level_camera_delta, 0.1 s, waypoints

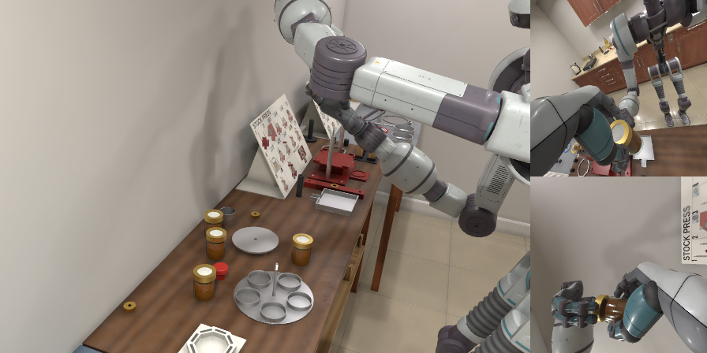R 215 416 1531, -45 -70 -55, -77 -1 64, 52, tips 20 21 153, 34 93 154, 9 95 155. L 209 358 1524, 1 100 -1, -100 1 -6, 49, tips 19 -23 153, 34 -91 155, 9 -93 155. Base. Camera 862, 3 43 90, 100 -7 0

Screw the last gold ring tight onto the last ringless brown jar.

R500500500502500499502t500497500i500502500m500502499 L500499500500492500485t502465491i498518496m499517495 B500500500
